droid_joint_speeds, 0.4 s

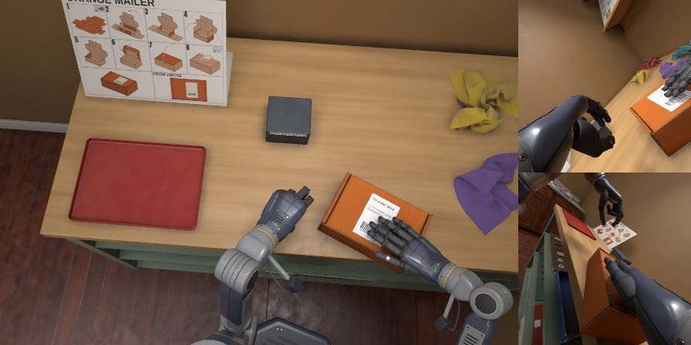R joints 37 27 -35 101 68 -87 -49, 466 -88 903, 14 35 -93, 33 86 38, 28, tips 55 104 74, 27 143 97, 4 150 106, -18 145 97, -39 123 85. L joints 0 20 9 136 21 -89 -13, 464 170 1026, 52 -14 -84, -81 22 -54, 23, tips 15 -28 125, 24 -66 126, 6 -66 125, -10 -40 66, -21 -39 59. Torso joints 529. Base. Camera 191 168 1941, 32 12 -94, 37 -93 1

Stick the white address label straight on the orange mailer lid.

[0.04, -0.16, -0.03, 0.05, -0.10, 0.02, -0.06, 0.71, 0.000, 0.000, 0.000, 0.000, 0.000, 0.000, 0.000, 0.000, -0.002, 0.000, 0.000, 0.000, 0.000, 0.000, 0.000, 0.20, 0.25, 0.13, -0.19, 0.36, -0.28, -0.21, 0.75, 0.000, 0.000, 0.000, 0.000, 0.000, 0.000, 0.000, 0.000, 0.000, 0.000, 0.000, 0.000, 0.000, 0.000, 0.000, 0.000, 0.000, 0.000, 0.000]
